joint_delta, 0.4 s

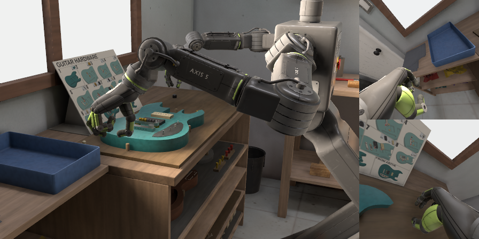R joints 81 48 -82 90 51 -75 67, 599 -283 126, -1 0 -100, 93 -37 -1, 29, tips 15 25 124, 24 69 125, 6 69 125, -10 40 66, -21 39 60. L joints 129 108 -112 106 69 -74 22, 363 578 185, 0 0 -100, -92 -39 0, 11, tips 17 -28 106, 17 -65 108, 7 -44 74, -10 -40 66, -21 -39 59. Torso joints 373. Base. Camera -121 1306 496, 38 -88 -29, -92 -40 1

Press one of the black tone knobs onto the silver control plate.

R506501513271552602340501t500500500i500500500m500500500r500500500l500500500 L500500499500500501500500t500500500i500500500m500500500l499500500 B500500500
